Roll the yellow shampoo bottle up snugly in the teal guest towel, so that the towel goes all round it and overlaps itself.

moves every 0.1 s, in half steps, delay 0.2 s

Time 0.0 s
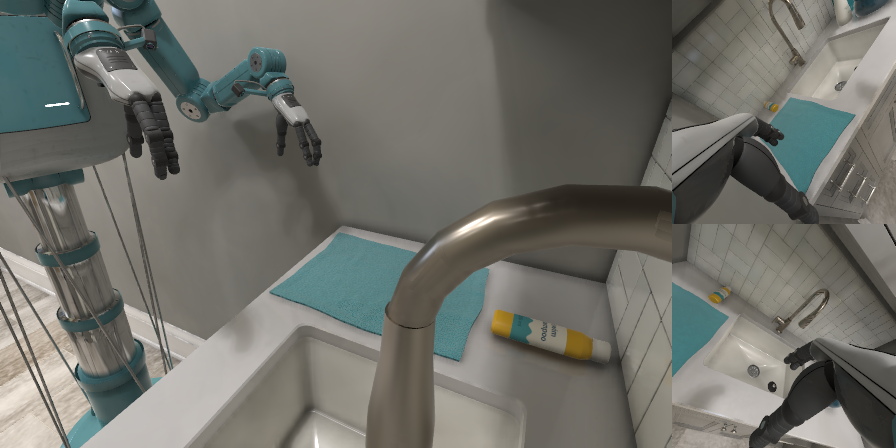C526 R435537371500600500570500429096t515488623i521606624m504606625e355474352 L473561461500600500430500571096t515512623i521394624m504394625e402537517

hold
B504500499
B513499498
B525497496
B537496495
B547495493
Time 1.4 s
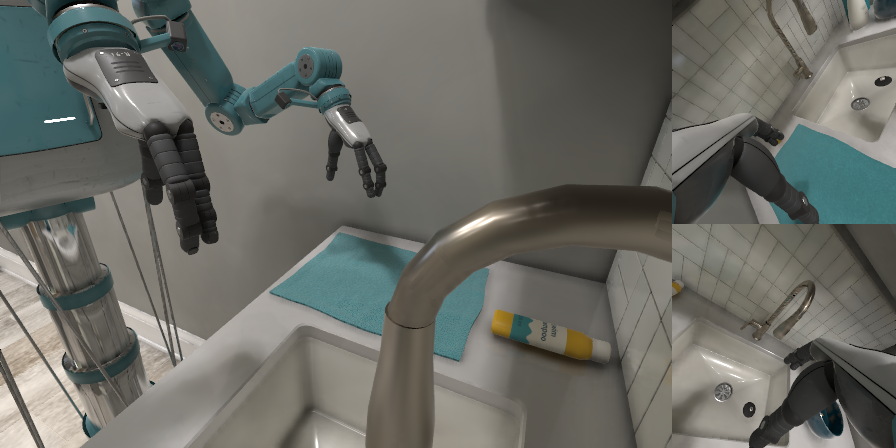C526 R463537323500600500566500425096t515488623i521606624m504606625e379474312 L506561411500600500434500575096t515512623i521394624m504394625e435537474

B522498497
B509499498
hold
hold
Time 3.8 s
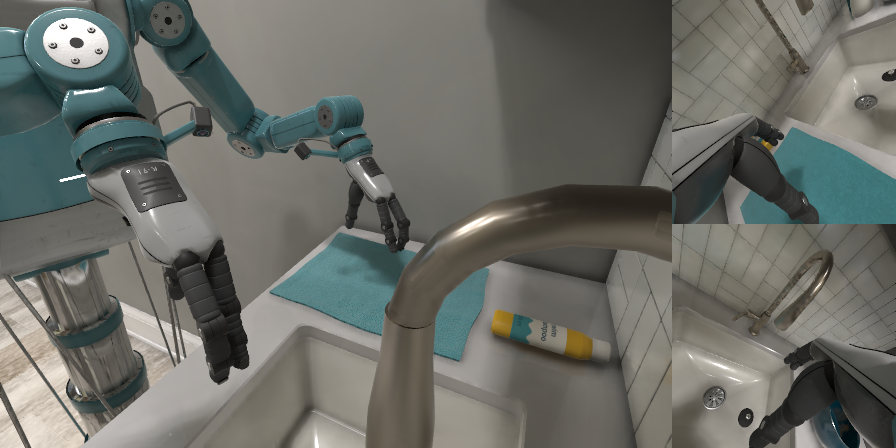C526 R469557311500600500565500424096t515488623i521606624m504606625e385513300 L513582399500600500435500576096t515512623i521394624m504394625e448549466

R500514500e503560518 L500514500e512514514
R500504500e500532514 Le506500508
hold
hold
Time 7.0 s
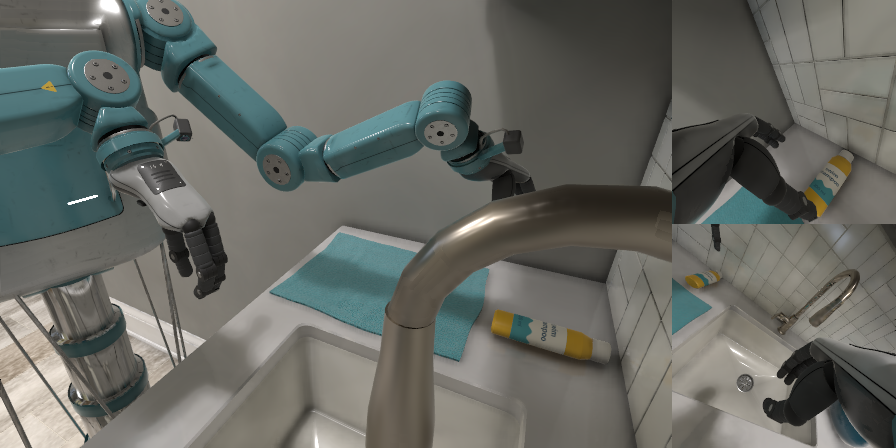C526 R456563340500600500576500435036t515522624i521572625m504572625e388518301 L568568376526593476429502430093t515507624i521400625m504399625e477548409

R497502510 L537492484494466495500
R497502507500498500500 L528494488495476496500
R497502507 L517496493496484498500
L508498497
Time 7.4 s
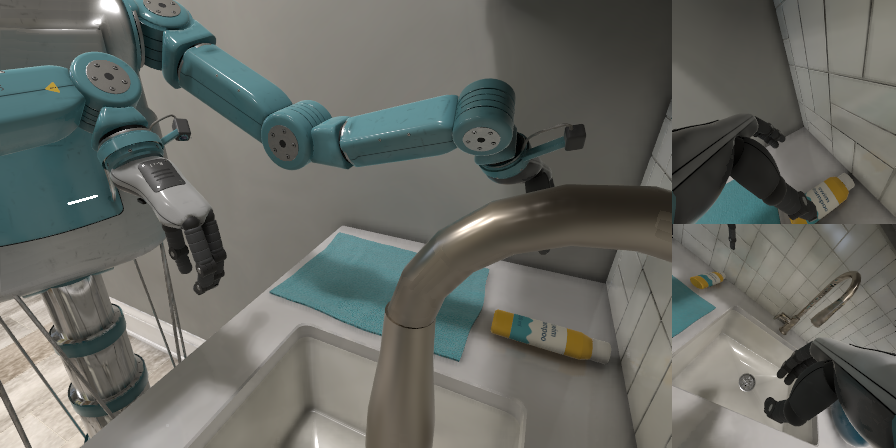C526 R455564342500600500576500435036t515522624i521572625m504572625e389518302 L577566372535591479449501414093t515507624i521400625m504399625e483535398

L502500499
hold
hold
hold
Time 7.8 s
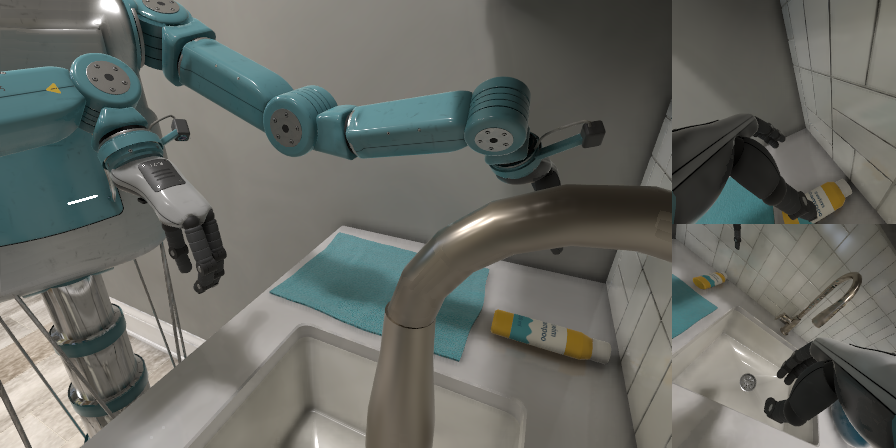C526 R455564343500600500577500436036t515522624i521572625m504572625e389518303 L578566372537591480453500412093t515507624i521400625m504399625e485530395

hold
R500508500e497522502 L500508500
R500520500e493554507 L500522500e499520498
R500534497e492576510 L500536500e499536496
R502546499e492584510 L502546499e499546496
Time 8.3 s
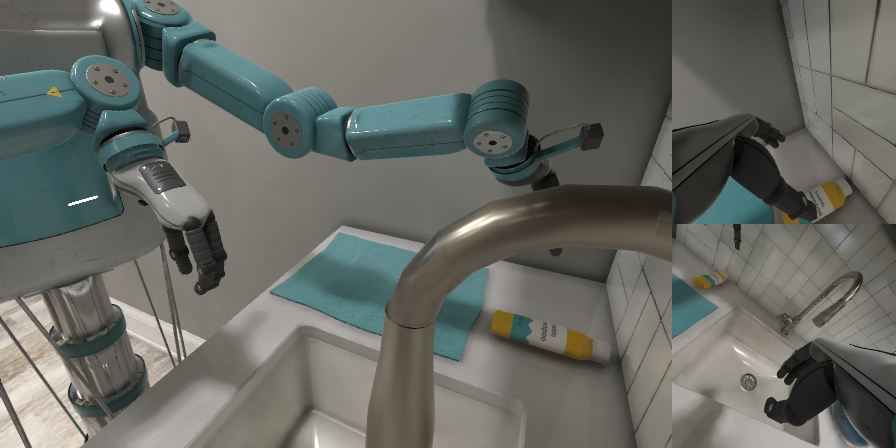C526 R455565343500600500577500436036t515522624i521572625m504572625e389520303 L578567372537591480453500412093t515507624i521400625m504399625e484530395

R500552500500500500500e494586512 L502552499e500552497
R500550500e495580511 L500548500e500552497
R500544500e497570510 L500544500e500550497
R501540502e499564508 L500542500e500550497
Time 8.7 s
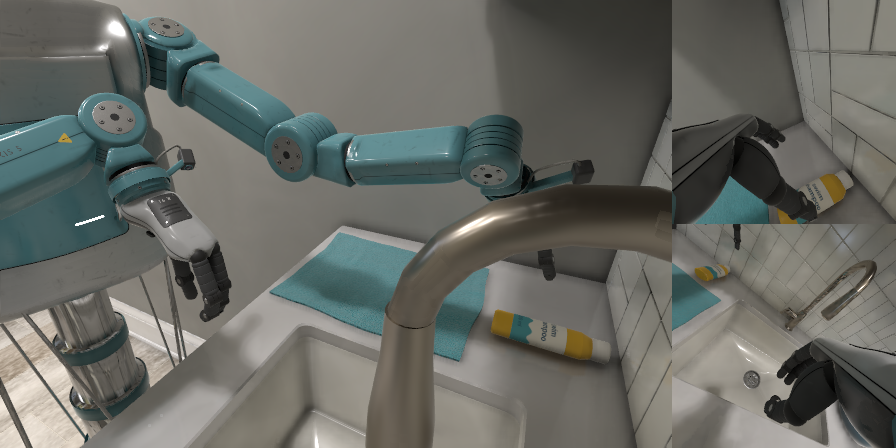C526 R455575343500600500577500436036t515522624i521572625m504572625e387537305 L578577372537591480453500412093t515507624i521400625m504399625e484539394

R500540500500500500500e499564508 L500540500e499550496
R500540500e499564508 L500540500e499550496
R500538500e501562509 L500540500e500550497
R500540500e500564510 L500540500e500552497
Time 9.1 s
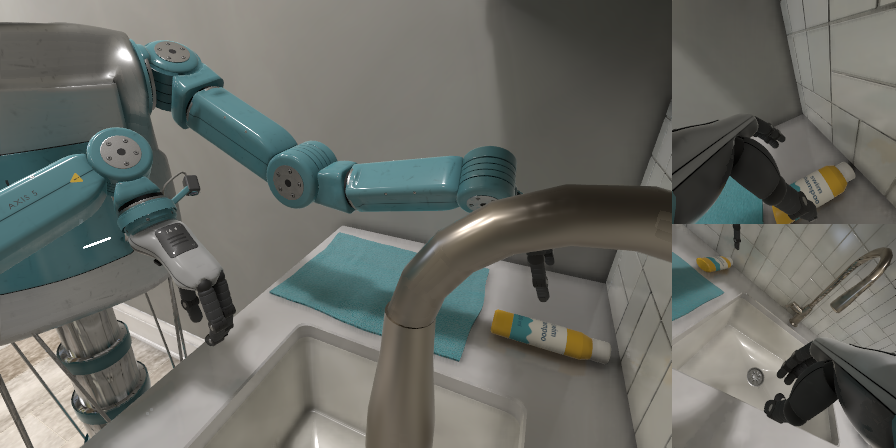C526 R455585343500600500577500436036t515522624i521572625m504572625e386552307 L578587372537591480453500412093t515507624i521400625m504399625e484551394

R500540500e500564510 L500540500e499552496
R500540500e499564513 L500538500e498552494
R500538500e500566517 L500536500e500550493
R500530500e501566519 L500530500e500550493
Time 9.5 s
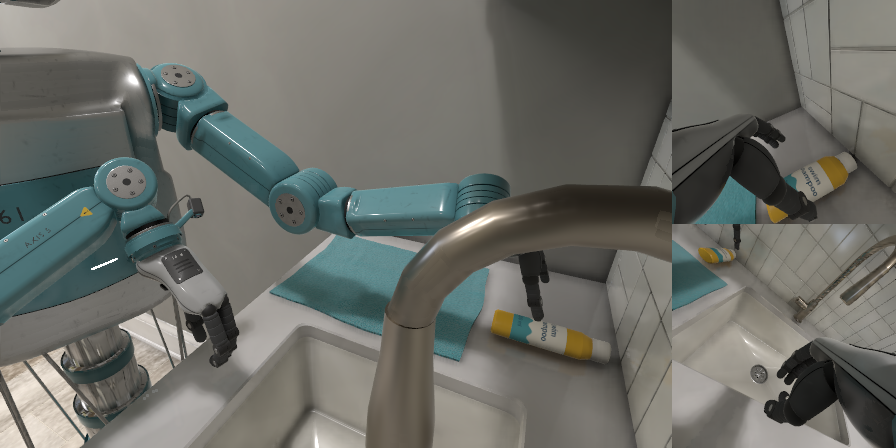C526 R455593343500600500577500436036t515522624i521572625m504572625e386566309 L578595372537591480453500412093t515507624i521400625m504399625e484562393

R498518501e501554522 L500518500e500538493
Re499532520 L500504500
hold
hold
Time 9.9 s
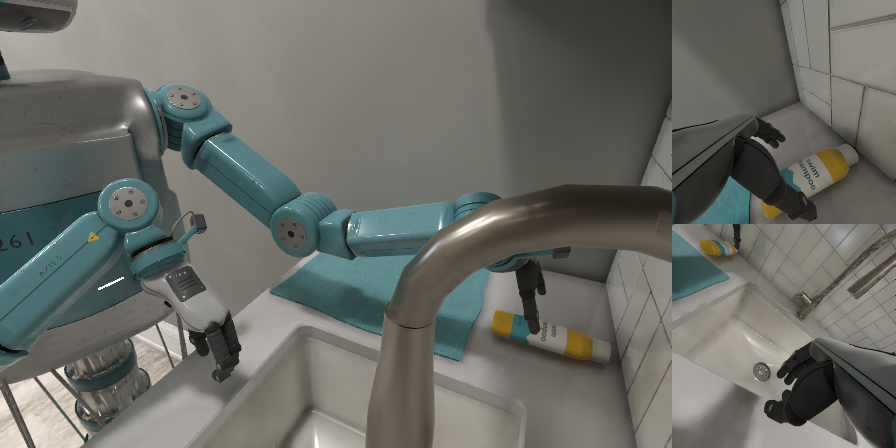C526 R455599343500600500577500436036t515522624i521572625m504572625e387579313 L578601372537591480453500412093t515507624i521400625m504399625e484572391

hold
R502502499
L502508499t500494500i500505500m500505500
L508524494t500488500i500510500m500510500
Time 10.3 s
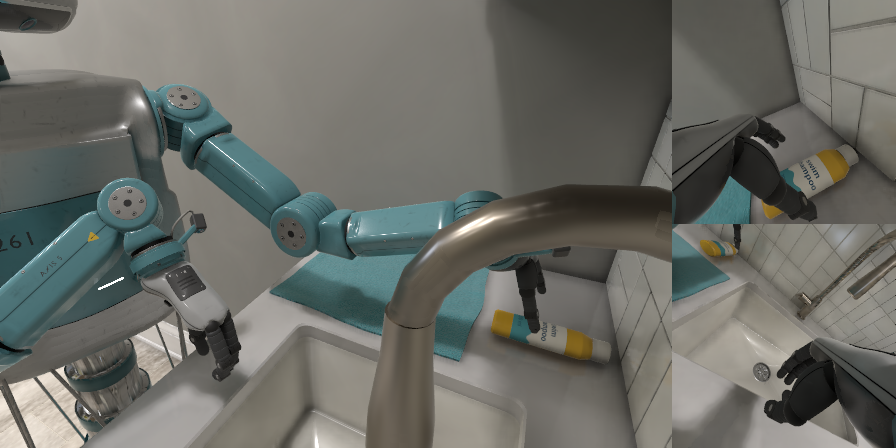C526 R455598343500600500577500436036t515522624i521572625m504572625e386581315 L578600372537591480453500412093t515507624i521400625m504399625e484572391

L516540491t500487500i500512500m500512500
L521550488t500488500i500511500m500512500
L521548488t500487500i500512500m500512500
L516538491499498498500t500487500i500512500m500512500
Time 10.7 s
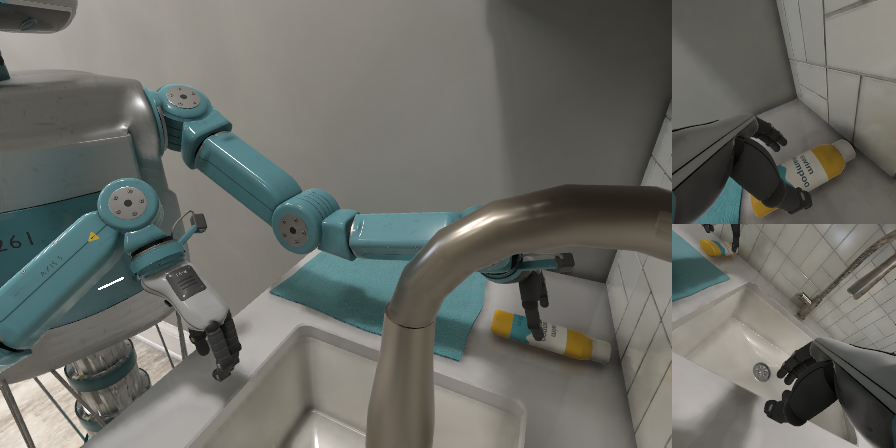C526 R455598343500600500577500436036t515522624i521572625m504572625e386581315 L581606370537591480453500412070t516495624i521411625m504410625e485570391

L509524496t500488500i500512500m500512500
L503512498t500502500
Lt500493499i500505499m500500499
Lt501481497i500510498m500502499
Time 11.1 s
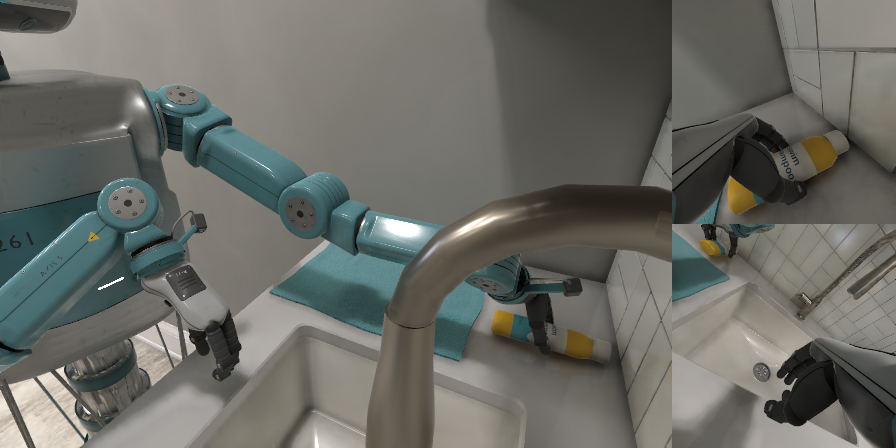C526 R455598343500600500577500436036t515522624i521572625m504572625e386581315 L583613369538590480454500411049t515485625i521422626m504422626e488562389

Lt502469493i499515497m500504498
Li499516497m500506498
Lt502471493i499520496m500510498
Li499521496
